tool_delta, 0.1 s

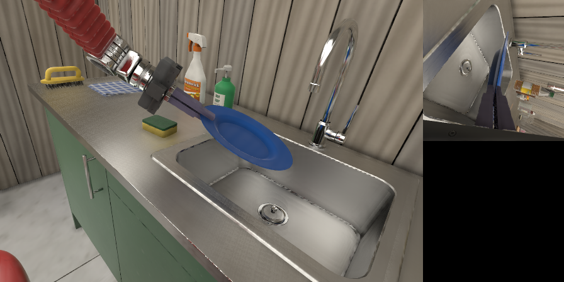R 16 226 544, 88 47 -6, 47 -88 -4, 3. Camera 1243, 5 47 88, 99 -10 0

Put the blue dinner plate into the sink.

R488514555508495504497
